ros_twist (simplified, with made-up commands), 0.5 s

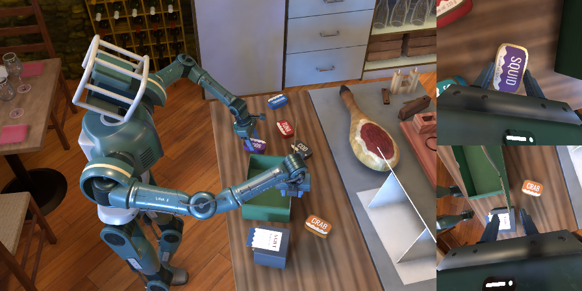R 625 -88 1121, -1 26 -97, 100 -1 -1, 44. L 458 373 880, 33 -7 -94, -23 -97 -1, 60. Base. Camera 591 -1075 2381, -14 68 -72, 99 14 -7

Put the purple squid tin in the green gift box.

right_twist: {linear: {x: 0.000, y: 0.000, z: 0.000}, angular: {x: 0.00, y: 0.00, z: 0.00}}
right_gripper: {position: 0.044}
left_twist: {linear: {x: 0.039, y: -0.067, z: 0.124}, angular: {x: -0.01, y: -0.02, z: 0.02}}
left_gripper: {position: 0.050}
cmd_vel: {linear: {x: 0.000, y: 0.000}, angular: {z: 0.000}}
